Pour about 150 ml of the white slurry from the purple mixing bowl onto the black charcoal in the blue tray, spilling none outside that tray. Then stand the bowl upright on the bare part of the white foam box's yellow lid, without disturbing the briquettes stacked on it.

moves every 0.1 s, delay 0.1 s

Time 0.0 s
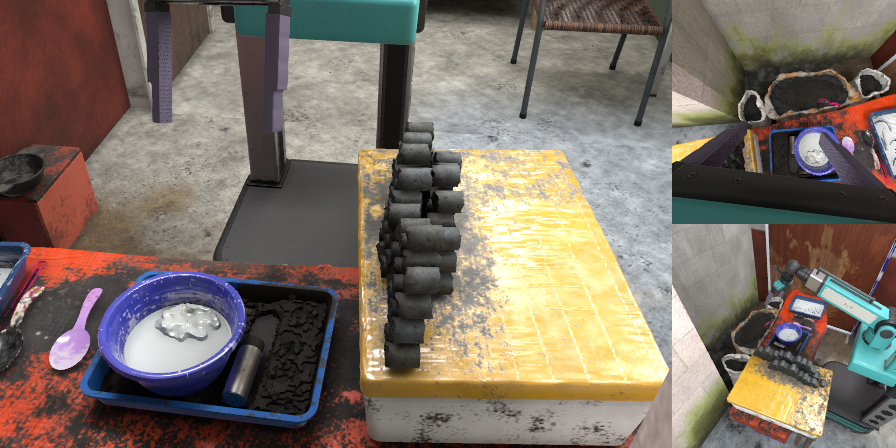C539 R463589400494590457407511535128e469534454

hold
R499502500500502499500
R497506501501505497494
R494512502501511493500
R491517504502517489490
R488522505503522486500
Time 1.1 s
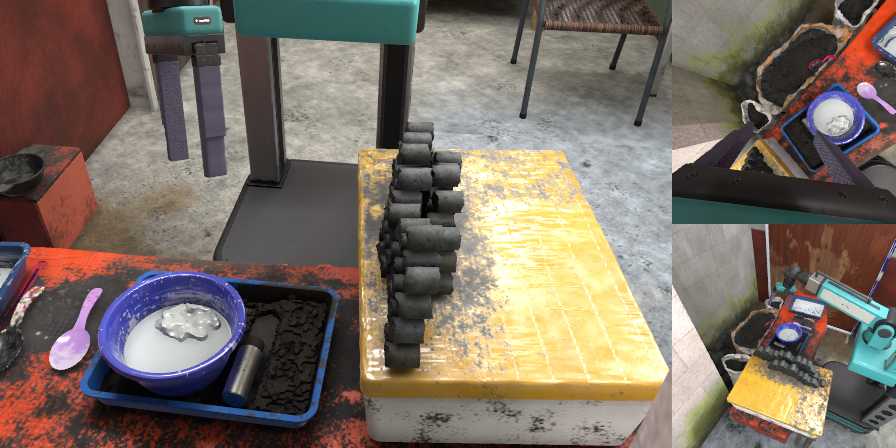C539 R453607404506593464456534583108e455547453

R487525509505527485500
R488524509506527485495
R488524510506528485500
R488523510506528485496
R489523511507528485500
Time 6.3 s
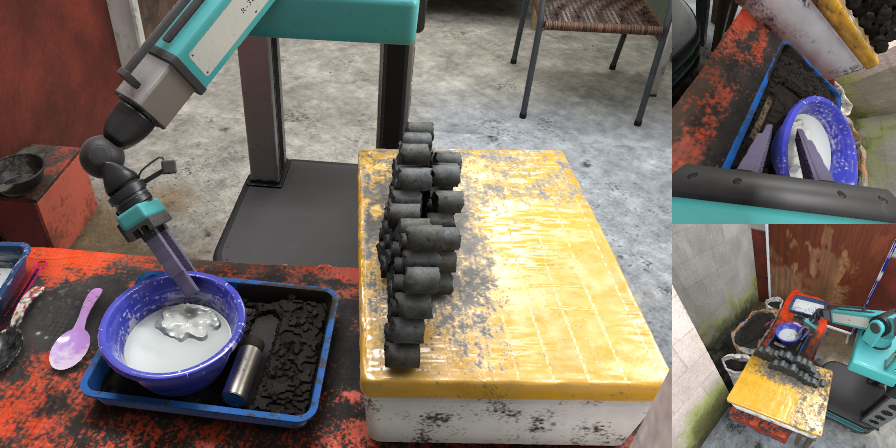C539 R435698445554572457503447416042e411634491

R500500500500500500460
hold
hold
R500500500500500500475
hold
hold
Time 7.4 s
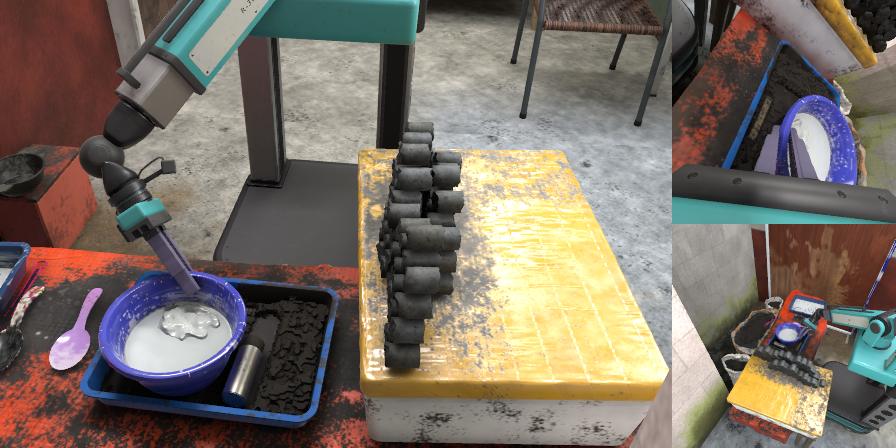C539 R434697445554571456502446416017e411634491

R500500501
R500498501
R500493501
R501487500
R502481498499499500500
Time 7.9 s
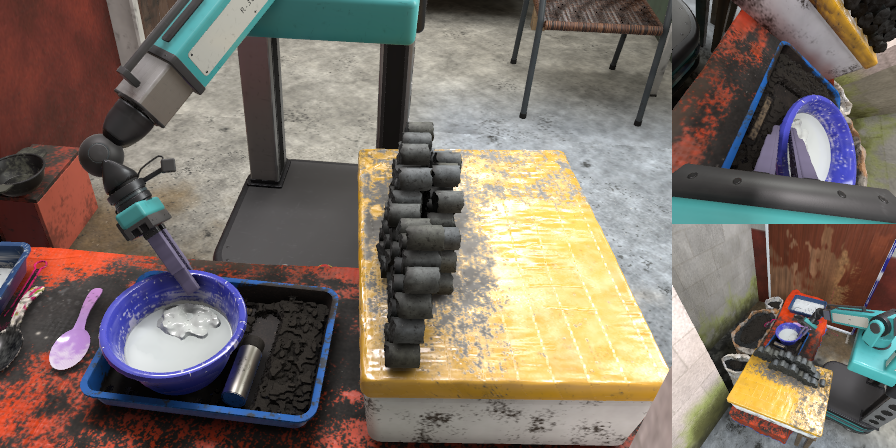C539 R435695445554572457503447415017e411632491

R502477496
R503474492496500500500
R505469489
R507472488
R507478487
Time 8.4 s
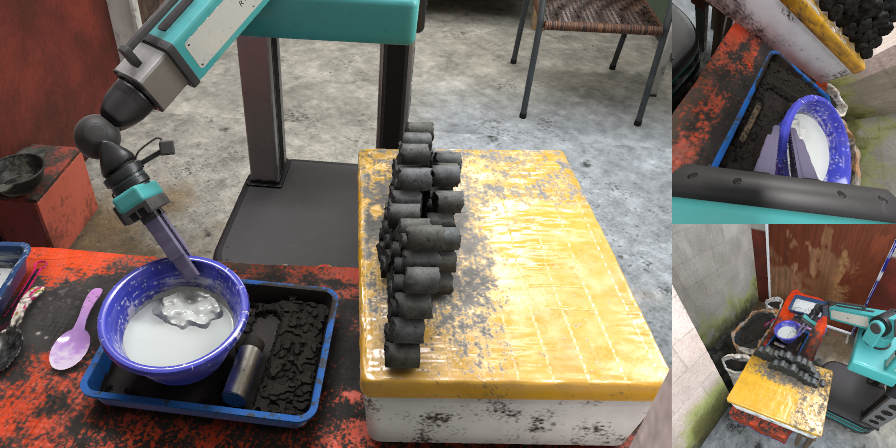C539 R437684442554573458504449414017e414621488

R507485488495500499500
R506488490
R503491494
R501493497
R501495498
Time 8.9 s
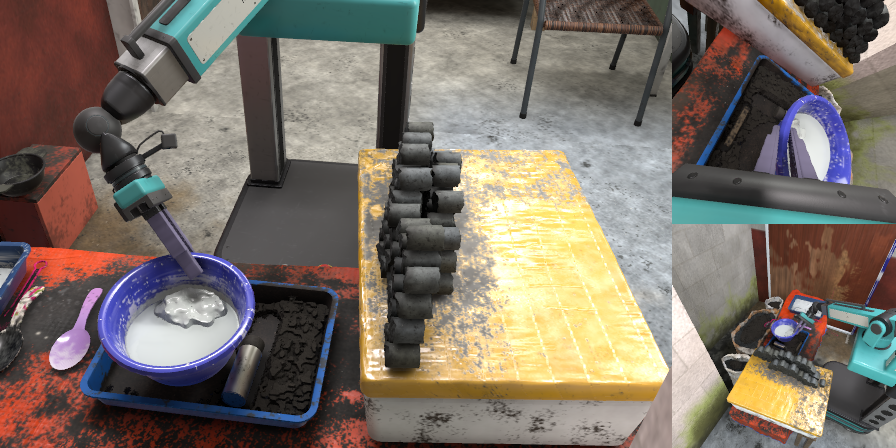C539 R439680437554573458503448415017e416618485

hold
R500497500495500500500
R499497500494500500500
hold
R499496500495500499500
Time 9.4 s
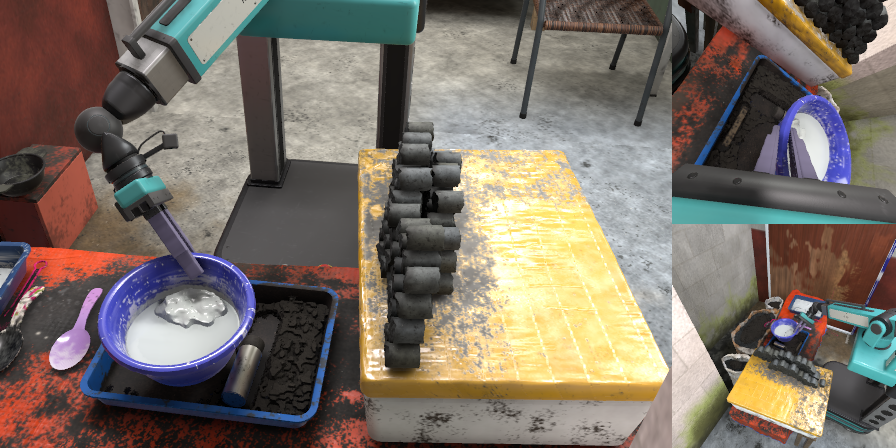C539 R439680437554572457503446416017e416619485

hold
R500496500495500500500
hold
hold
R499496499
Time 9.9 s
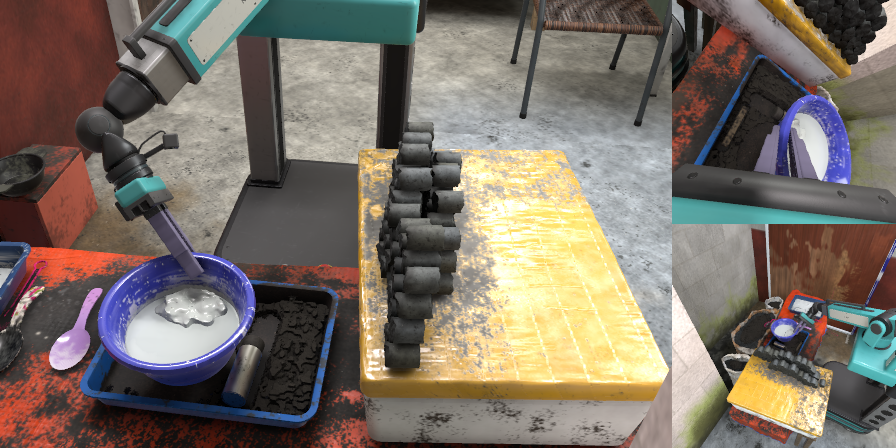C539 R440680437554572456503446416017e416619486

R499496499495499500500
R499496498
R500496497495498501500
R500495495495497502500
R500495493495495503500
